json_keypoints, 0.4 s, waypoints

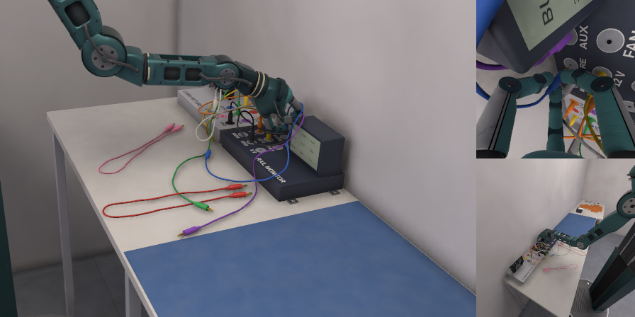R 592 -306 82, 65 0 -76, -38 86 -33, 11, tips 0 -12 152, 15 8 153, -10 6 152. Base. Camera -589 -1072 677, 71 54 -45, 63 -77 6
{"arm": {"points": [513.8, -305.7, 173.2, 598.2, -319.5, 87.6, 586.5, -292.9, 77.3], "thumb": [0.0, -12.1, 151.7], "index": [14.6, 8.4, 152.9], "middle": [-10.5, 6.0, 151.6]}, "base": [0.0, 0.0, 0.000]}

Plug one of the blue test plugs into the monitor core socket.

{"arm": {"points": [513.6, -305.7, 167.0, 596.2, -314.8, 79.8, 588.4, -297.2, 73.0], "thumb": [0.0, 3.3, 143.3], "index": [-6.4, -3.6, 138.9], "middle": [9.5, -4.9, 138.6]}, "base": [0.3, 0.0, 0.000]}
